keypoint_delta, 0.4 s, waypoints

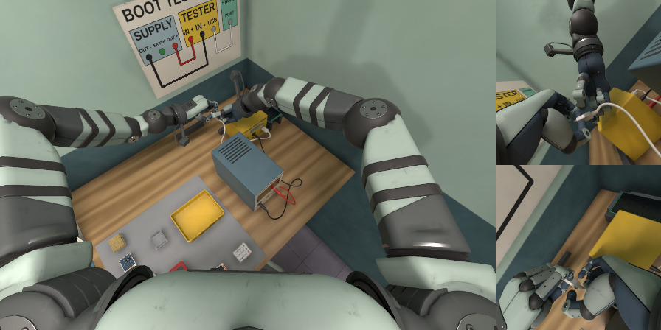R -113 516 482, -94 33 -14, 18 78 60, 15, tips 14 20 91, 14 59 91, 5 37 62, -8 34 56. L -115 516 500, 47 79 39, -60 61 -52, 0, tips 14 -29 90, 16 -44 92, 6 -37 53, -9 -36 47. Base. Head 1 60. Camera 1469, 0 87 50, 100 0 0

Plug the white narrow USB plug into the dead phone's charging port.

R498500501501505503499494495t501505500i501495500m500500500r500499500 L501500500496503497501497502t501494498i502507496m500500501r500500501 B500500500 E500499
